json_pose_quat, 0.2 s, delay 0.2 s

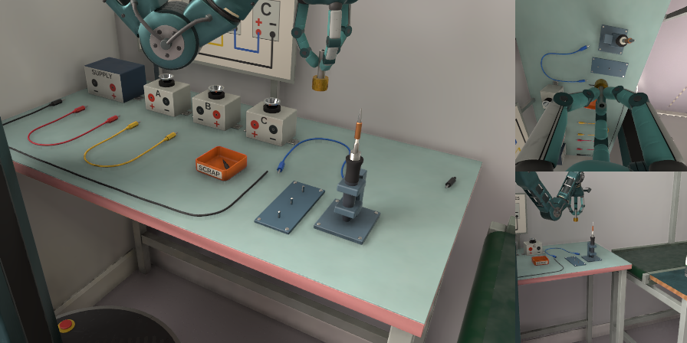R 532 -43 1081, 1 -1 -100, -84 -54 0, 8, tips 0 -11 152, 11 6 153, -12 7 152. Camera 329 -806 1320, 11 86 -51, 99 -12 2
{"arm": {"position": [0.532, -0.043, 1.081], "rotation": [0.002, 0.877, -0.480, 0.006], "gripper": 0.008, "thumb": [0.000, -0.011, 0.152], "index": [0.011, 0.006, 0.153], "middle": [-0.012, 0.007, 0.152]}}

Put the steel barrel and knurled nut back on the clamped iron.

{"arm": {"position": [0.570, -0.115, 1.102], "rotation": [0.002, 0.911, -0.413, 0.001], "gripper": 0.000, "thumb": [0.000, -0.003, 0.148], "index": [0.000, 0.000, 0.146], "middle": [0.000, 0.000, 0.146]}}
